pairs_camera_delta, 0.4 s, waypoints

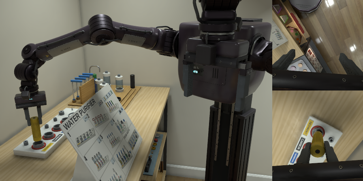R -412 127 1033, 2 95 32, -94 13 -30, 32. L 159 14 532, 2 95 32, 68 22 -70, 110. Base. Camera 1363, -2 -95 -32

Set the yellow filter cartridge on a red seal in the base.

R: position x=+0 y=+5 z=+1 rotation rx=-0.2 ry=+0.0 rz=+0.0 grip=-32 | L: position x=+0 y=+0 z=+0 rotation rx=+0.0 ry=+0.0 rz=+0.0 | base forward=+0 left=+0 turn_left=+0.0
